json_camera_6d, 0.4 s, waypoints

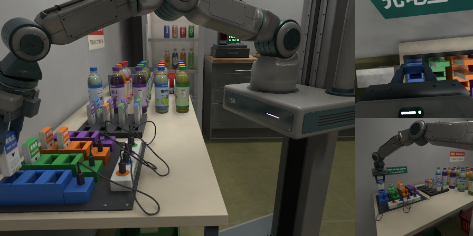R -364 51 566, -35 90 27, -3 -30 95, 45. Base. Camera 357, 0 -95 -30
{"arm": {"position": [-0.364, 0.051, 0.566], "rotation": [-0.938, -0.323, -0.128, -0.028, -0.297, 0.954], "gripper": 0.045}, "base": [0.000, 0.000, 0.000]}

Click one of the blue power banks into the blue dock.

{"arm": {"position": [-0.365, 0.087, 0.577], "rotation": [-0.938, -0.322, -0.128, -0.028, -0.298, 0.954], "gripper": 0.035}, "base": [0.000, 0.000, 0.000]}
